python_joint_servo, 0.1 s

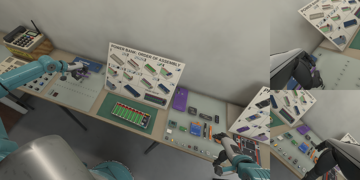R joints 8 59 36 130 67 -100 19, 400 -430 1007, 0 0 -100, 100 0 0, 96, tips 15 -12 123, 21 106 124, 4 106 125. L joints 101 68 -99 92 94 -41 4, 586 352 930, 3 -13 -99, -94 33 -8, 9, tips 17 -28 106, 18 -62 107, 6 -43 74. Torso joints 252. Base. Camera 202 -95 1620, 50 13 -86, 33 -94 5
right.servo_j([0.146, 1.033, 0.633, 2.264, 1.178, -1.742, 0.327])
right.gripper.move(0.096)
right.move_thumb(0.015, -0.012, 0.123)
right.move_index(0.021, 0.106, 0.124)
right.move_middle(0.004, 0.106, 0.125)
left.servo_j([1.769, 1.187, -1.720, 1.598, 1.640, -0.715, 0.077])
left.gripper.move(0.009)
left.move_thumb(0.017, -0.028, 0.106)
left.move_index(0.018, -0.062, 0.107)
left.move_middle(0.006, -0.043, 0.074)
torso.move(0.252)
base.move(0.000, 0.000, 0.000)

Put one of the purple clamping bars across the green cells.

left.servo_j([1.717, 1.162, -1.695, 1.422, 1.677, -0.683, 0.043])
left.move_thumb(0.017, -0.030, 0.106)
left.move_middle(0.006, -0.044, 0.073)
